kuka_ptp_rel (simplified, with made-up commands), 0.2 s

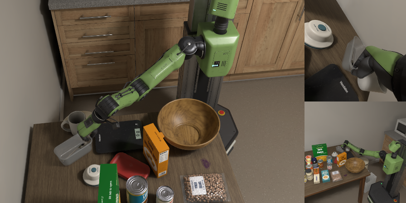R joints 57 54 59 -100 24, 465 -686 53, -23 -4 -97, 32 -95 -3, 0, tips 16 38 124, 17 52 125, 6 45 62, -10 43 56. Torso joints 418. Camera 1406 -569 1255, -68 12 -72, 15 99 2

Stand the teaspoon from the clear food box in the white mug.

PTP_REL {A1 -1.16, A2 0.22, A3 1.59, A4 -1.30, A5 -0.28}
